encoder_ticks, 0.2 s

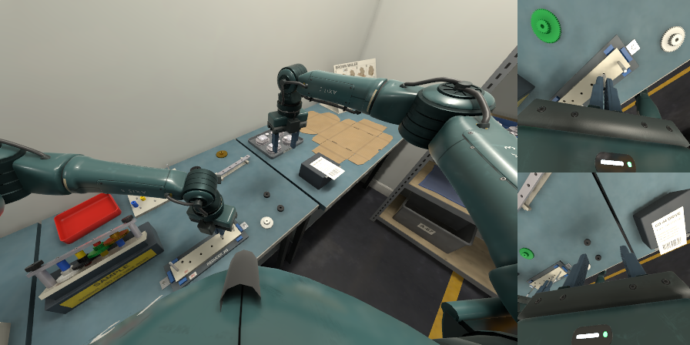R joints 96 19 -97 62 -83 88 -155, 583 -126 200, 0 0 -100, 29 -96 0, 58. L joints 87 33 -108 119 -107 73 -109, 362 90 73, 8 -2 -100, -33 -94 -1, 5. Torso joints 434. Base. Camera 111 -6 545, 71 -5 -70, -7 -100 0
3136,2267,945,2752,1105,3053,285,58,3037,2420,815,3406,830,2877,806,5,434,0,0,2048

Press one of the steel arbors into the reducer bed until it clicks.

3136,2267,945,2751,1105,3053,285,58,3032,2422,812,3407,824,2872,803,0,434,0,0,2048
